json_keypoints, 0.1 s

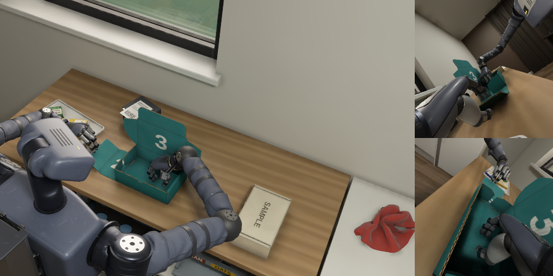R 530 10 796, 1 0 -100, 6 100 0, 27, tips 15 28 123, 23 71 124, 6 70 124, -10 41 64, -21 39 58. L 487 303 821, 9 -71 -70, -9 70 -71, 26, tips 15 -26 124, 24 -66 125, 6 -68 125, -10 -40 66, -22 -39 60. Base. Camera -409 -649 2160, 64 33 -70, 52 -85 8
{"right": {"points": [529.3, 10.4, 916.4, 528.8, -13.1, 796.4, 531.7, 33.9, 796.4], "thumb": [15.2, 28.4, 123.0], "index": [23.5, 70.7, 124.3], "middle": [5.9, 70.4, 124.4], "ring": [-9.6, 40.6, 64.3], "little": [-21.3, 39.3, 58.3]}, "left": {"points": [475.5, 387.3, 905.3, 484.5, 318.8, 804.5, 488.6, 286.5, 837.5], "thumb": [15.1, -25.9, 124.0], "index": [23.8, -66.5, 125.0], "middle": [6.0, -67.8, 125.0], "ring": [-9.9, -40.0, 65.8], "little": [-21.6, -39.4, 59.7]}, "base": [0.0, 0.0, 0.000]}

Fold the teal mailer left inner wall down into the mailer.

{"right": {"points": [530.1, 7.8, 900.3, 528.6, -21.5, 780.8, 531.9, 33.5, 779.9], "thumb": [14.8, 22.8, 123.9], "index": [23.4, 72.0, 125.0], "middle": [5.9, 72.1, 125.1], "ring": [-9.8, 40.0, 63.6], "little": [-21.1, 39.5, 58.3]}, "left": {"points": [480.1, 365.3, 895.3, 489.0, 294.9, 796.4, 492.6, 267.2, 824.4], "thumb": [15.6, -31.6, 122.6], "index": [23.3, -63.7, 124.1], "middle": [6.0, -63.9, 124.1], "ring": [-9.9, -40.0, 64.4], "little": [-21.0, -39.4, 58.7]}}
